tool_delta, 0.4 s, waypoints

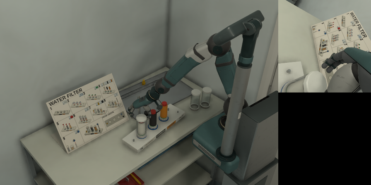R -4 1202 1371, 3 99 12, -99 2 12, 74, tips 15 1 125, 24 91 125, 7 91 125. Base. Camera 1378, -1 61 79, 100 1 0

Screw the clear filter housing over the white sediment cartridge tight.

R503496514497498497491t500502500i500499500m500499500 B500500500
